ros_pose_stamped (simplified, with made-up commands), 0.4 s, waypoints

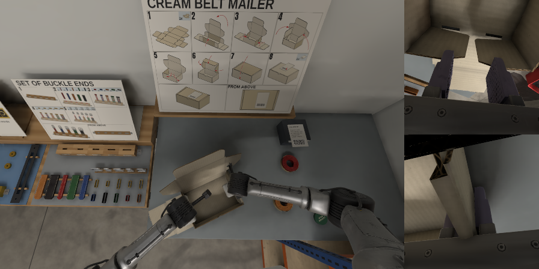R 267 -159 32, 2 -6 -100, 28 -96 6, 11. L 205 58 94, 0 0 -100, -96 -28 0, 45. Base. Head -8 69. Camera 216 -8 887, 36 -5 -93, -14 -99 0
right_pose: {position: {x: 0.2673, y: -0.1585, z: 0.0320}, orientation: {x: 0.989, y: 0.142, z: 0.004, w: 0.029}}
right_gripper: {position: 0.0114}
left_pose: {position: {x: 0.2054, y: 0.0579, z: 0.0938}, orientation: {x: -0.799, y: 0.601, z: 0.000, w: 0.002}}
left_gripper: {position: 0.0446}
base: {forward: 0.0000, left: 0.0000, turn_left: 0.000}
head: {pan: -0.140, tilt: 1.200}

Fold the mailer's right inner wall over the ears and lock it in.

right_pose: {position: {x: 0.2653, y: -0.1581, z: 0.0330}, orientation: {x: 0.989, y: 0.142, z: 0.003, w: 0.029}}
right_gripper: {position: 0.0217}
left_pose: {position: {x: 0.2043, y: 0.0578, z: 0.0852}, orientation: {x: -0.799, y: 0.601, z: 0.004, w: -0.009}}
left_gripper: {position: 0.0358}
base: {forward: -0.0001, left: 0.0001, turn_left: 0.000}
